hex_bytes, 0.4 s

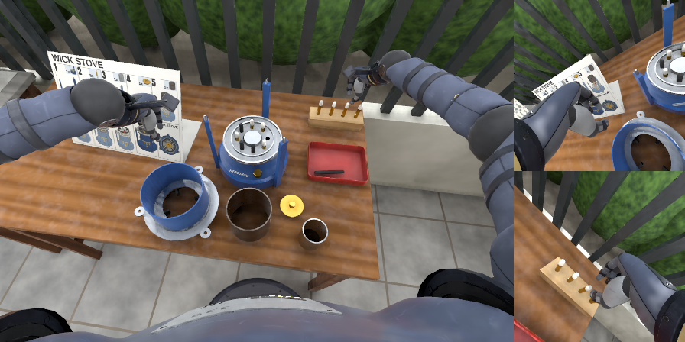R 313 598 632, 0 100 0, -9 0 100, 12, tips 15 28 124, 15 65 125, 6 44 74, -10 40 66, -22 39 60. L -240 482 392, 0 100 -1, 9 -1 -100, 12, tips 15 -28 124, 15 -66 125, 6 -44 74, -10 -40 66, -21 -39 60. Base. Head -5 60. Camera 736, 0 87 50, 100 0 0

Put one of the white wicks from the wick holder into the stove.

8027EA8B7800800800DFC800800800800800800800800800800800800800800800800800800800800800E0D800800800800800800800800800800800800800800800800800800800800
